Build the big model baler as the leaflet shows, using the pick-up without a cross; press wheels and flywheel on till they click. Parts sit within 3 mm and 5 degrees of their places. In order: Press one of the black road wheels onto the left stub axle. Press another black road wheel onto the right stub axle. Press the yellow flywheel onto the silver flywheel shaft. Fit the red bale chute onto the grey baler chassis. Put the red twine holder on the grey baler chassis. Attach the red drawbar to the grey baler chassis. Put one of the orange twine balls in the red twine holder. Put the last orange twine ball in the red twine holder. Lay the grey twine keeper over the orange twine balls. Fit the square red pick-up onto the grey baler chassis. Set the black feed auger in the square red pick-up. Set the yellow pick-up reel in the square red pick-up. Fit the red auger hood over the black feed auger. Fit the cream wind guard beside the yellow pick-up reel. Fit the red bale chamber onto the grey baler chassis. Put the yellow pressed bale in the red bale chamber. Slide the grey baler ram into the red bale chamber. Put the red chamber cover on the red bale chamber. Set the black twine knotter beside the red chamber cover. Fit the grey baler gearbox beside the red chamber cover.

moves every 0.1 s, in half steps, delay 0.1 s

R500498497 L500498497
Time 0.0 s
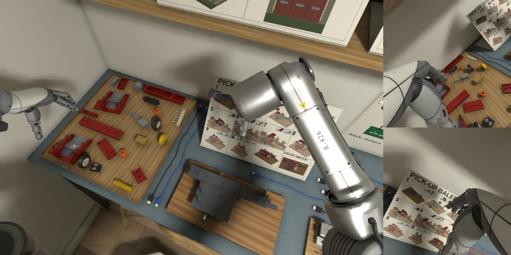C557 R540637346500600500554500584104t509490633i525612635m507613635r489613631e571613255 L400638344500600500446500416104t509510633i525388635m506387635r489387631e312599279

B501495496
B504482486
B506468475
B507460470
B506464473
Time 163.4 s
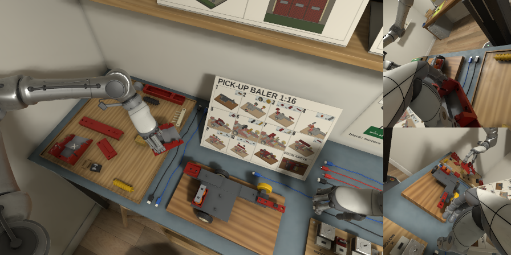C557 R597677289499600500409499541039t514523634i525579635m506579635r489579631e605635197 L468677350521597511456499590085t511498634i526396637m507397635r489453560e370608338

L585472421499538499500t501454494e579518543
L585474421499538499500t501455494
L585476421500538500500t501455494
L585478421500538500500t501455494
L585482421499538499500t501455494e617522533
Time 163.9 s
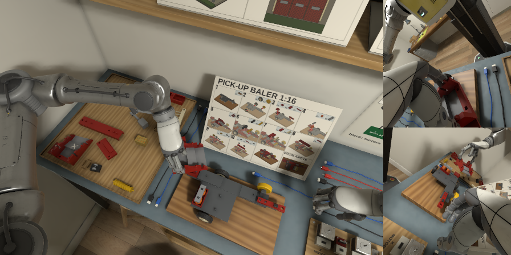C557 R597677289499600500409499541039t514523634i525579635m506579635r489579631e605635197 L490671329523597504489499599085t511498634i526396637m507397635r489453560e393613348

L585492421499538499500t501455494e623520528
L585500421499538499500t501455494e627520518
L584514423499538499500t501455494
L581526426500536500500t501455494
L571540433501532499500t501455494
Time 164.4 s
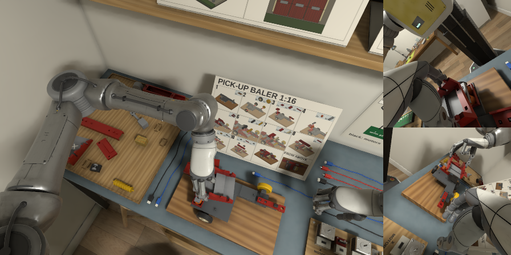C557 R598677289499600500409499541039t514523634i525579635m506579635r489579631e605635197 L512673309522597495523500597085t511498634i526396637m507397635r489453560e425619351

L558548442500526497500t501455494i498519502
L539544459500518497500t501455494
L520534478500510497500t501455494e543520489
L506520492t501455494
Lt500455494
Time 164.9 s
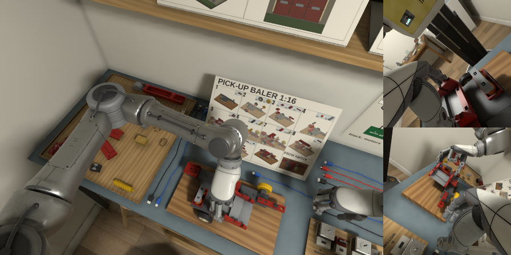C557 R598677289499600500409499541039t514523634i525579635m506579635r489579631e605635197 L522683300522597491538500593085t511498634i526396637m507397635r489453560e441626349

L496500499500500500500t500455494
L497498500t500455494
Lt500455494
Lt500455494
Lt500455494m500524498
Lt500455494
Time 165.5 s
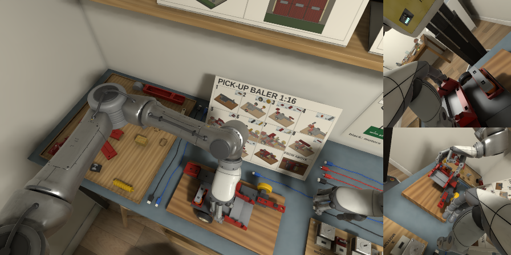C557 R598677289499600500409499541039t514523634i525579635m506579635r489579631e605635197 L522683300522597491538500593085t511498634i526396637m507397635r489453560e441626349

L493498501t500455494
Lt500455494
L494498503t500455494
Lt500455494
Lt500455494
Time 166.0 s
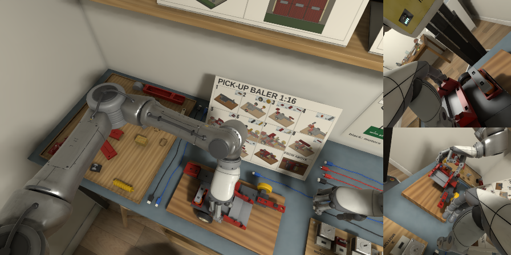C557 R598677289499600500409499541039t514523634i525579635m506579635r489579631e605635197 L521683301522597491538500593085t511498634i526396637m507397636r489453560e440626349

Lt500455494
L499498499t500455494
L500498497500500497500t500455494
L501500499t500455494
L500502500t500455494
L497510500499500499500t500455494
L497516500t500455494
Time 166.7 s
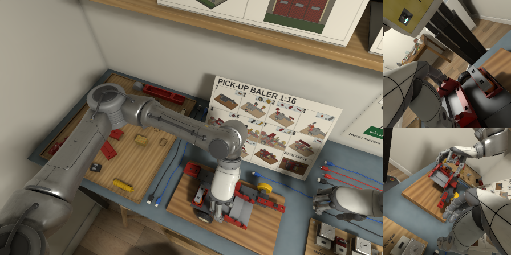C557 R598677289499600500409499541039t514523634i525579635m506579635r489579631e605635197 L522684301523597491538500593085t511498634i526396637m507397636r489453560e440627349

L497516500t500455494
L497510497t500455494
L497504497t500455494
Lt500455494
Lt500455494
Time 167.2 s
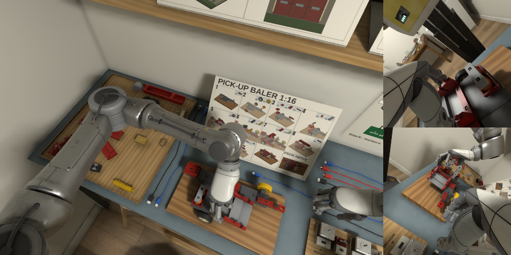C557 R598677289499600500409499541039t514523634i525579635m506579635r489579631e605635197 L522687300523597491538500593085t511498634i526396637m507397636r489453560e440629348

Lt500455494
L497500500t499461497i498516502m500520499
Lt499484500i499507501m500508500
L497498500t500501500i500500501m500500501
Li500499500m500499500
hold
Lt500499500i500501500m500499499
Lt500501500i500499500m500498500
Lt500503500m500496500
Lm500497500
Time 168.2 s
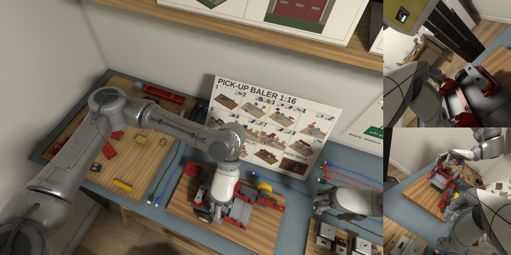C557 R598677289499600500409499541039t514523634i525579635m506579635r489579631e605635197 L522687301523597491538500593094t510503634i526391636m507393636r489453560e440629348

Lt500500501i500502501m500501500
Lt499503500i499502500m500497500r500501502
Lt499504500i499499500r500503506
Lt499504499i499498499r500503507
L499498501i499496499r500502507
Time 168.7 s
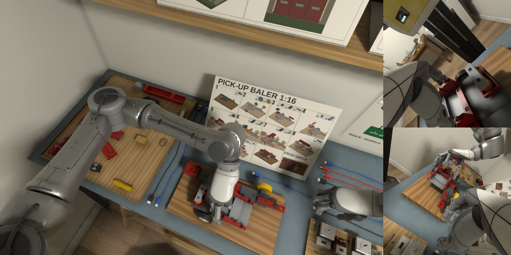C557 R598677289499600500409499541039t514523634i525579635m506579635r489579631e605635197 L522687300523597491538500593101t509507634i526391636m507389636r489456565e440629348

L500492500i500496499r500501505
L499484499t500501500i500496499
L497468500500498500500r500500502
L493454504500496500500t500498500i500501500
L484452518500486500500t501494501i500505501m499504500
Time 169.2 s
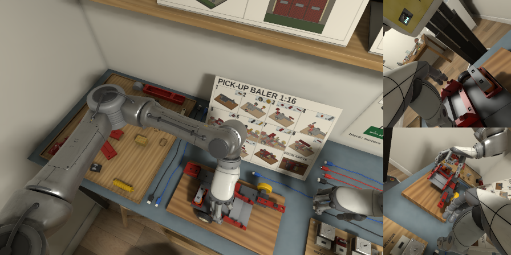C557 R598677289499600500409499541039t514523634i525579635m506579635r489579631e605635197 L522681301523597491536500593103t509508634i525389635m507389636r489457571e439626349

L473460535499472501500t501492500i500507500m499507499e452470511
L458474560496454504500t502491500i501507499m500510500
L446488582494442506500t502490500m500510500
L437500593494434506500t502490500i500506499m500511500
L436504594494430506500t502490500i500507500m500511500e381482496
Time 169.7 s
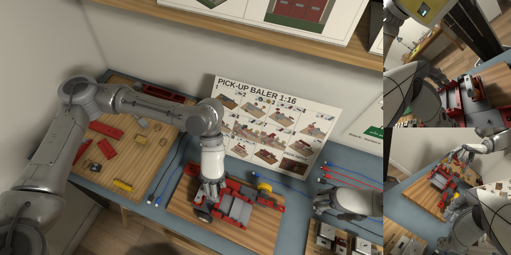C557 R598677289499600500409499541039t514523634i525579635m506579635r489579631e605635197 L511676318522598498495503600076t511494634i526400635m507403635r489457571e417620352

L436506594493428504500t502490500i500510500m500511500e387480488
L437508593493430504500t502490500i500510500m500511500e394482484
L437510593493430501500t502490500i500511500m500511500e401484479
L438512594493430501500t501491500i500511500m500511500e410486474
L437510596494430500500t501493500i500511500m500505500e420482472
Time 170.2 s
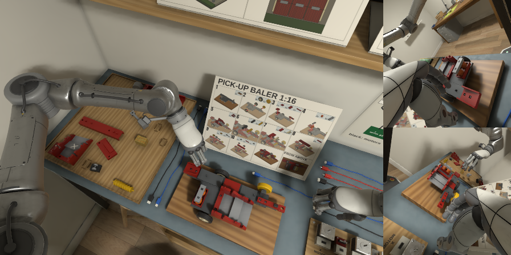C557 R597677289499600500409499541039t514523634i525579635m506579635r489579631e605635197 L496678343518598504436509576043t514478634i526417635m507420635r489457571e389615347

L437512596494430500500t500498500i500505500m500504500e431482473
L438512594493430499500t500498500i500504500e438478471
L438512594494430497500t500495499i500503499m500505499
L438512594496430496500t500501500i500501500m500501500
L437512593496430496500t500499500i500501500m500501500
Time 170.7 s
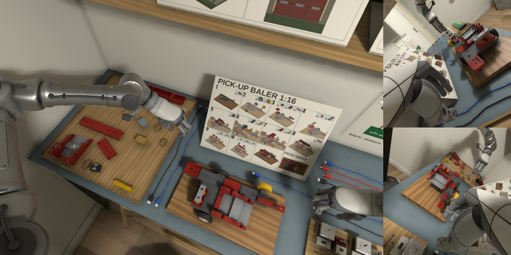C557 R597677289499600500409499541039t514523634i525579635m506579635r489579631e605635197 L480682369515599507404513523031t515473634i526425635m507426635r489457571e372609339

L437512593496430496500t500501500m500498500
L438514594497430494500
L441514594499430493500m500499500
L441516591500430492500i500499500
L441518591500432492500
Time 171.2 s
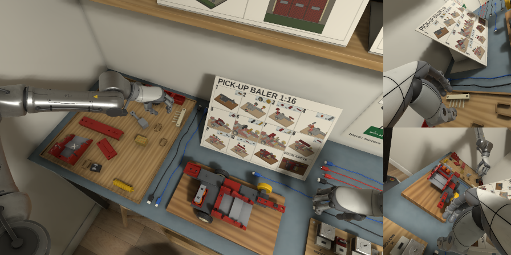C557 R597677289499600500409499541039t514523634i525579635m506579635r489579631e605635197 L464686394514598512409517461033t515474634i526425635m507424635r489457571e364610334

L440522590500432492500
L440524593503430492500
L441526591504430493500
L448532582504438493500
L460536565504450496500
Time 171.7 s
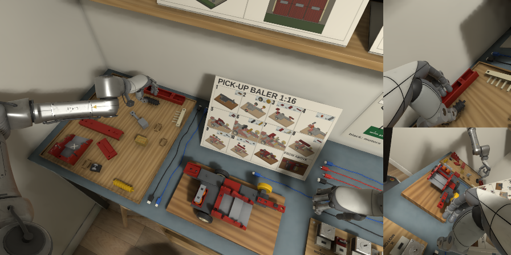C557 R597677289499600500409499541039t514523634i525579635m506579635r489579631e605635197 L449692418512598519448522418033t515474634i526424635m507425635r489457571e362626333

L476526538504468499500
L491510514
L500502500503496500500
hold
hold
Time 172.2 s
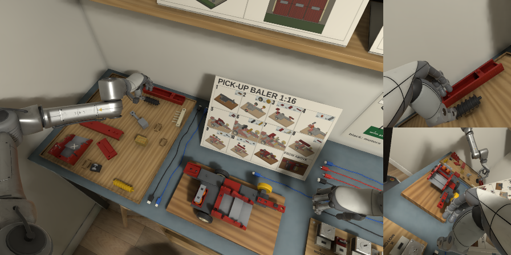C557 R597677289499600500409499541039t514523634i525579635m506579635r489579631e605635197 L445696423510597522460524411033t515474634i526424635m507425635r489457571e364633333

hold
hold
L503496497
L504496496
L504496496
hold
